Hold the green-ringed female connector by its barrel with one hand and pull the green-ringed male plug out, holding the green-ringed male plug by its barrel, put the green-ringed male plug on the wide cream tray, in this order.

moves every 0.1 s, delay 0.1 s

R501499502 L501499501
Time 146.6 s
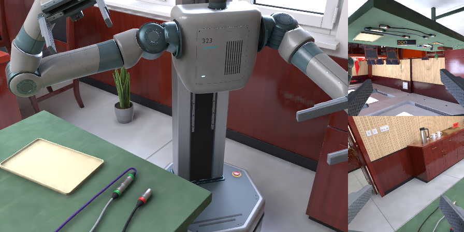C530 R445561443535530411410536477128e379614507 L571605408403522486517513402128e648636488

R501499501 L499499502499501500500
R501498501502501501500 L496499503498502499500
R502498499504503502500 L487499505494505497500
R504498498508505503500 L476500507490509495500
R507500498511506504500 L463501509486512493500
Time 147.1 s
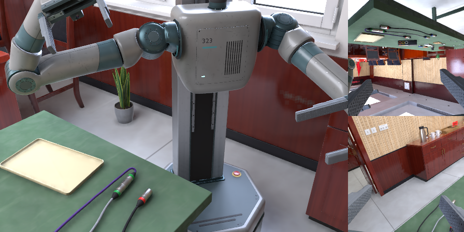C530 R446561442534531411409536478128e378611509 L569605408403522487515510402128e647635488

R510502497513507504500 L454502510484514492500
R511508497514508505500 L447503511483515491500
R513514498514509505500 L445505511483515491500
R513524498514509505500 L444509512483516490500
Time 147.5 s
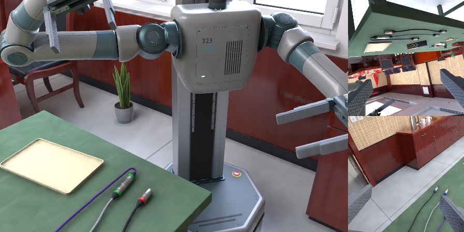C530 R448561441527543414407535488128e374590522 L558606410404528496503495400128e639632482

R514534497514508505460 L444513512482516490460
R513544496514508505460 L444516511482516490460
R513551495514508505460 L445519511482516491460
R513555496514508505465 L445521511483515491460
